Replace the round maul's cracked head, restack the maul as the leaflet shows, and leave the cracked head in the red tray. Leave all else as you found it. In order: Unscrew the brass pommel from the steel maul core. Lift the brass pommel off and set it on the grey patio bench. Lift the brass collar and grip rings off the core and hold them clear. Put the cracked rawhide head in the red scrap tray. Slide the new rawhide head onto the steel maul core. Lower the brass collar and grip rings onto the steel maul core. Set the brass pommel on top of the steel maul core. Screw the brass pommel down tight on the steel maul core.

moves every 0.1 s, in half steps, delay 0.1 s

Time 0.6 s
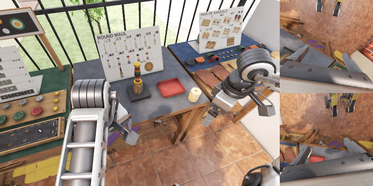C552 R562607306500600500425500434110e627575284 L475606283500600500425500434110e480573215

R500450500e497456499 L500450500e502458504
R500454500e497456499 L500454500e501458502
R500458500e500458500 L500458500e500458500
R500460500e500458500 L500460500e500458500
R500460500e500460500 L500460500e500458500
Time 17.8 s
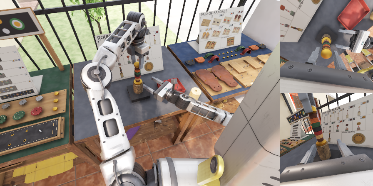C552 R506639377423500564564500577068e614647314 L492613381500600500563500422044e464573316

L500500500500610500500
L500502500500608500500
L500502500500608500500
L500500500500610500500
L500500500500610500500
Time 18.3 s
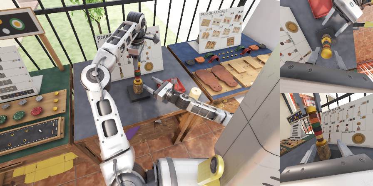C552 R506639377423500564564500577068e614647314 L492613381500600500467500406044e463576317

L500500500500608500500e500500500
L500500500500608500500
L500498500500604500500
L500500500500570500500
L500498500500532500460
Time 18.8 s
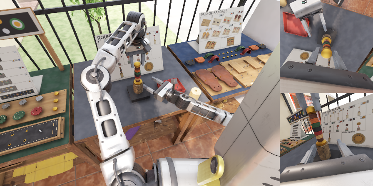C552 R506639377423500564564500577068e614647314 L492613381500600500403500474044e463577318

L500498500500506500460
L500500500500488500467
L500500500500448500500
L500500500500410500500
L500500500500392500500
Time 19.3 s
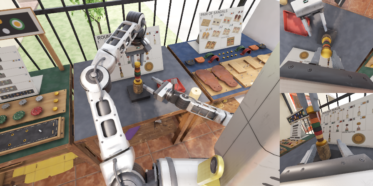C552 R506639377423500564564500577068e614647314 L492613381500600500410500456033e463577318

L500500500498388501500
L502500499498388501500e507488496
L502500499500388500500
L500500500500388500500
L500500500499388498500
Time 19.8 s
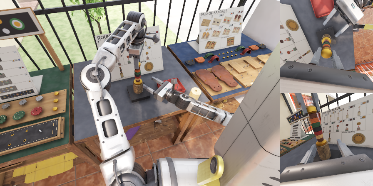C552 R506639377423500564564500577068e614647314 L492613381500600501492501400033e463575317

L502500499500388500500
L502500499500390500500
L500500500499390498500
L500500500499388498500e505488497
L502500499500388500500
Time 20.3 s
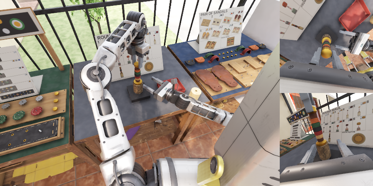C552 R506639377423500564564500577068e614647314 L492613381500600500575500434033e464573316

L502500499500388500500
L500500500499388498500
L500500500499388498500
L502500499500390500500
L500500500500390500500
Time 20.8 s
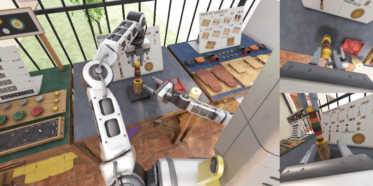C552 R506639377423500564564500577068e614647314 L492613381500600500595500532033e465571315

L501500502500388500500e509488495
L501500502500388500500
L500500500502388499500
L500500500502388499500
L500500500500388500500
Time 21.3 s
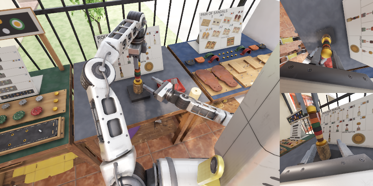C552 R506639377423500564564500577068e614647314 L492613381500600500521500598033e466568314

L501500502500388500500
L500502500500390500500e510486492
L500502500500396500500
L500502500500434500500
L500502500500476500500
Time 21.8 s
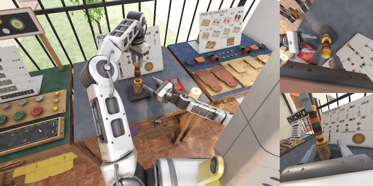C552 R506639377423500564564500577068e614647314 L492613381500600500424500565033e468565313

hold
hold
L500502500500508500511
L500502500500522500500
L500500500500556500500
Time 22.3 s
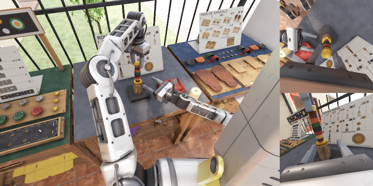C552 R506639377423500564564500577068e614647314 L492613381500600500422500563044e469565313

L500500500500590500500
L500500500500606500500
L500500500500610500500
L500500500500610500500
L498500501500610500500
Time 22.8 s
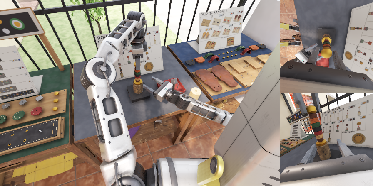C552 R506639377423500564564500577068e614647314 L492613381500600500489500599044e467567314

L498500501502610499500
L500500500500610500500
L500500500500610500500e498504501
L501500502500608500500
L500500500500608500500
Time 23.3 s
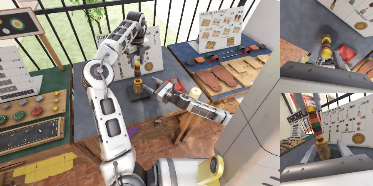C552 R506639378423500564564500577068e614647314 L492613381500600500585500552044e465570315

L500500500500610500500
L500500500500610500500
L500500500500610500500
L500500500502610499500
L500500500500610500500
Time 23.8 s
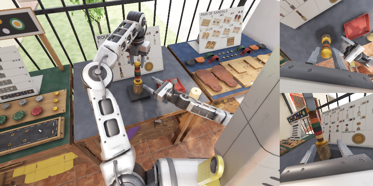C552 R506639377423500564564500577068e614647314 L492613381500600500589500455044e464573316

L500500500500610500500
L502500499500610500500e500500500
L500500500500610500500
L500500500500610500500
L500500500500610500500
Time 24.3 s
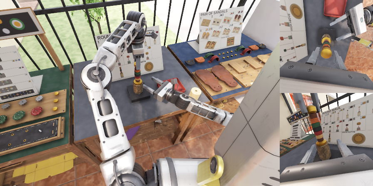C552 R506639377423500564564500577068e614647314 L492613381500600500507500400044e464574317

L500500500500610500500
L500500500500610500500
L500500500500610500500
L500502500500610500500
L500500500500604500500
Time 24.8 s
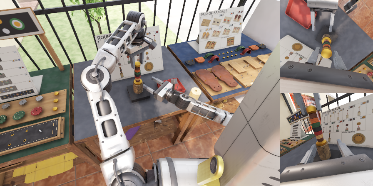C552 R506639377423500564564500577068e614647314 L492613381500600500419500442044e463577317

L500498500500570500500
L500498500500532500460
L500500500500506500460
L500500500500486500467
L500500500500448500500e501492497
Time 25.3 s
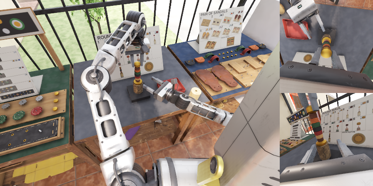C552 R506639377423500564564500577068e614647314 L492613381500600500402500480033e463578318

L500500500500410500500
L500500500498392501500
L500500500498388501500
L500500500500388500500
L500500500500388500500e503488496
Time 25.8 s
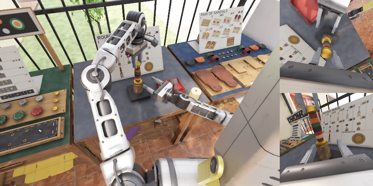C552 R506639378423500564564500577068e614647314 L492613381500600500452500412033e463576317

L500500500500388500500
L502500499500390500500
L500500500500390500500
L500500500500388500500
L500500500499388498500
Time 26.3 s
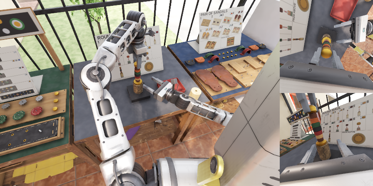C552 R506639377423500564564500577068e614647314 L492613381500600500551501414033e463574316

L502500499499388498500
L502500499500388500500e507488496
L502500499499388498500
L500502500499388498500
L500502500499390498500
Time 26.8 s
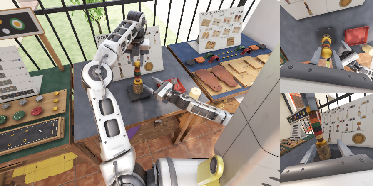C552 R506639377423500564564500577068e614647314 L492612381500600500600500501033e465572316

L500502500500390500500
L502502499500388500500e504486495
L500502500500388500500
L501502502500388500500
L501502502500388500500
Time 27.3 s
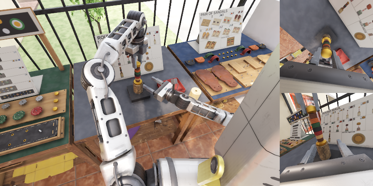C552 R506638377423500564564500577068e614647314 L492612381500600500559500581033e466569315

L500502500502388499500
L500502500502390499500
L501502502500390500500
L501502502500388500500e512486493
L500502500500396500500
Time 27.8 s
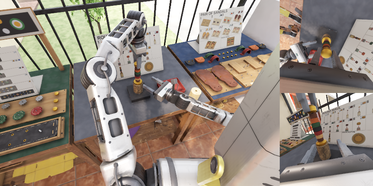C552 R506639377423500564564500577068e614647314 L492612381500600500451500587033e467567314

L500502500500434500500
hold
L500502500500496500500
hold
hold
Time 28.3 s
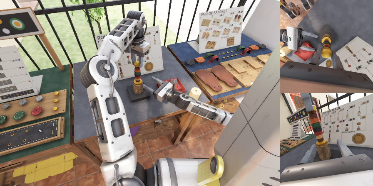C552 R506638377423500564564500577068e614647314 L492612381500600500421500561033e469565313

L500502500500508500511
L500502500500522500500
L500502500500556500500
L500500500500590500500
L500500500500606500500
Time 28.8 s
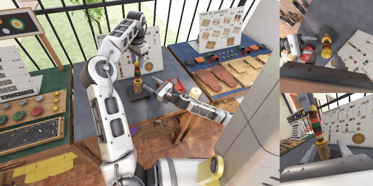C552 R506639377423500564564500577068e614647314 L492613381500600500442500581044e468566313

L501500502500610500500
L500500500500610500500
L498500501500610500500
L498500501502610499500
L500500500500610500500
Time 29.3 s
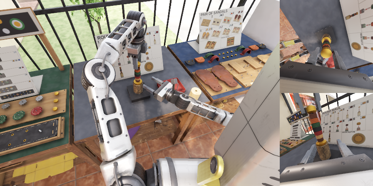C552 R506639377423500564564500577068e614647314 L492613381500600500539500592044e466569315

L500500500500610500500e498504501
L500500500500610500500
L502500499500610500500
L500500500500610500500
L500500500500610500500
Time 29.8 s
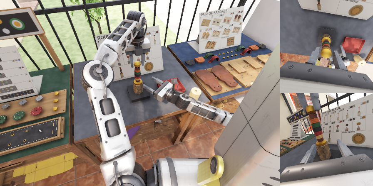C552 R506639377423500564564500577068e614647314 L492613381500600500599500514044e465571316

L500500500502610499500
L500500500500610500500
L500500500500610500500
L500500500500610500500
L500500500500610500500e498504501
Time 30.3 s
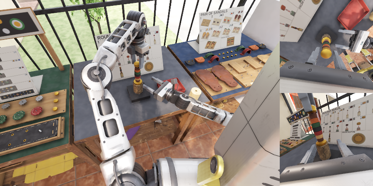C552 R506639377423500564564500577068e614647314 L492613381500600500571500429044e464574317

L500500500500610500500
L500500500500610500500
L500502500500610500500
L500500500500608500500
L500500500500608500500
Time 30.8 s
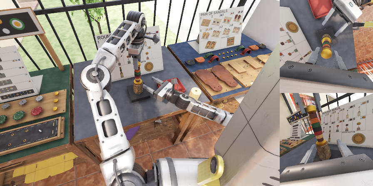C552 R506639377423500564564500577068e614647314 L492613381500600500476500403044e463576317

L500500500500610500500e500500500
L500500500500610500500
L500498500500604500500
L500500500500570500500
L500498500500532500460
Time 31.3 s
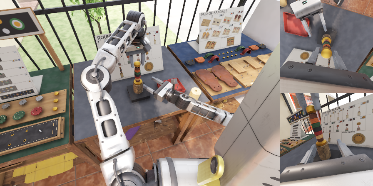C552 R506639377423500564564500577068e614647314 L492613381500600500403500474044e463577318

L500498500500506500460
L500500500500488500461
L500500500500448500500
L500500500500410500500
L500500500500392500500
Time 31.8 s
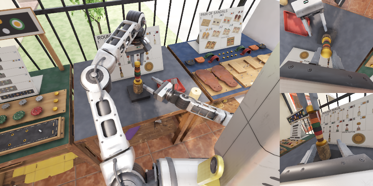C552 R506639377423500564564500577068e614647314 L492612381500600500410500457033e463577318

L500500500500388500500
L500500500500388500500
L500500500500388500500e505486497
L500500500500388500500
L500500500500388500500
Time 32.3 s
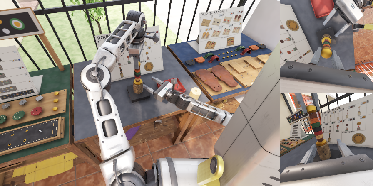C552 R506639377423500564564500577068e614647314 L492612381500600500491500400033e463575317

L500500500500390500500
L500500500499390498500
L500500500499388498500
L502500499500388500500
L502500499500388500500
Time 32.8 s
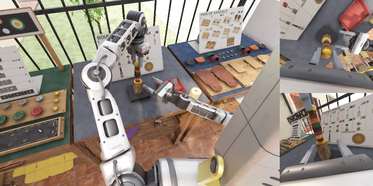C552 R506639377423500564564500577068e614647314 L492612381500600500581500442033e464573316

L500500500499388498500e504488495
L500502500499388498500
L502502499500390500500
L502502499500390500500
L500502500500388500500
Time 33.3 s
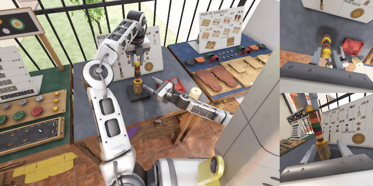C552 R506639377423500564564500577068e614647314 L492612381499600500592501540033e465571315

L501502502500388500500
L501502502502388499500
L500502500502388499500e505486493
L500502500502388499500
L501502502500388500500
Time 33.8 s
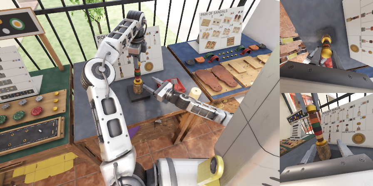C552 R506639377423500564564500577068e614647314 L492612381500600500511500599033e466568314

L501502502500390500500
L501502502500390500500
L500502500500396500500
L500502500500434500500
L500502500500476500500
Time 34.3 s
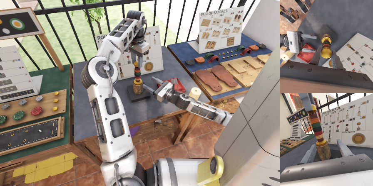C552 R506639377423500564564500577068e614647314 L492612381500600500424500565033e468566314

hold
hold
L501502502500508500511
L501502502500520500500
L500502500500554500500
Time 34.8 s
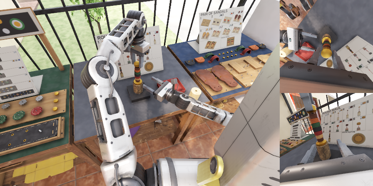C552 R506639377423500564564500577068e614647314 L492612381500600500424500565044e468566313

L499500498500588500500
L500500500500604500500e494504501
L500500500500608500500
L500500500500608500500
L498500501500608500500
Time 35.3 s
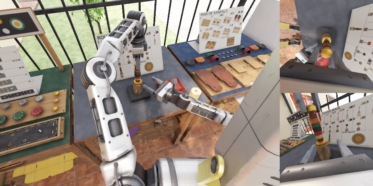C552 R506639377423500564564500577068e614647314 L492612381500600499498501600044e467567314

L498500501502608499500
L500500500500606500500
L500500500500606500500
L501500502500608500500
L500500500500608500500
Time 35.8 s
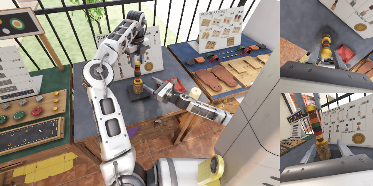C552 R506639377423500564564500577068e614647314 L492612381500600500583500556044e465570315

L500500500500608500500e499502498
L500500500502608499500
L502498499502606499500
L500500500500606500500
L500500500500608500500
